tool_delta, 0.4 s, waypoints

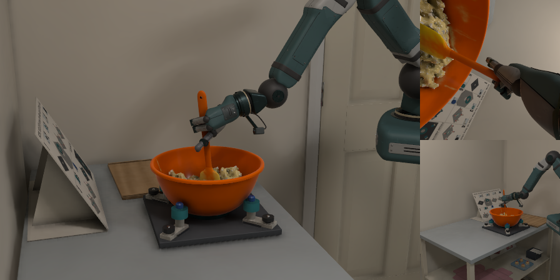R -61 366 1345, -88 33 35, -38 -2 -92, 0, tips 65 96 80, 23 47 56, 5 45 54. Base. Camera 606, 0 28 96, 100 0 0

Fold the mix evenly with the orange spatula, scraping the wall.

R487406502513500505500t499500500i500502499m500502498 B500500500
